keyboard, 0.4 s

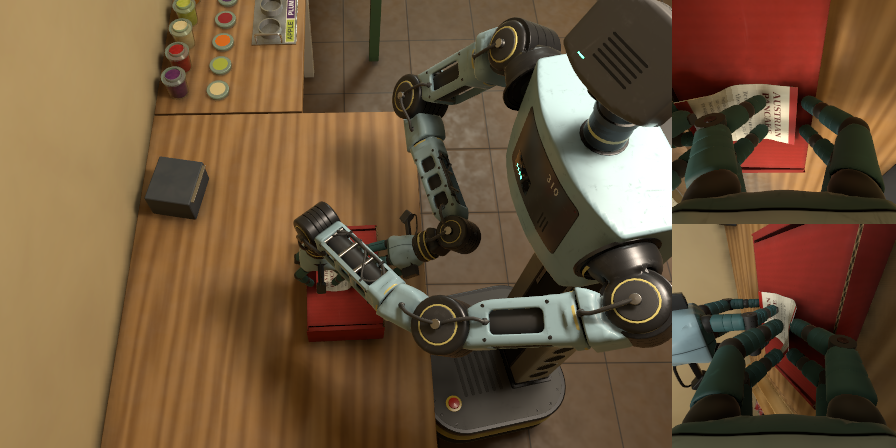R 31 1213 527, -80 60 -3, 60 80 3, 6, tips 19 -8 131, 19 14 132, -19 10 131, -19 -9 130. L -60 1234 522, -1 100 -1, -100 -1 -3, 36, tips 18 26 131, 19 -26 131, -19 -26 131, -19 26 131. Base. Camera 2184, -2 89 46, 100 3 0

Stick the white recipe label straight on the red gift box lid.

R> d10 z18 thumb 0 -6 0 index 0 8 0 middle 0 5 0 ring 0 -5 1 L> thumb 1 1 0
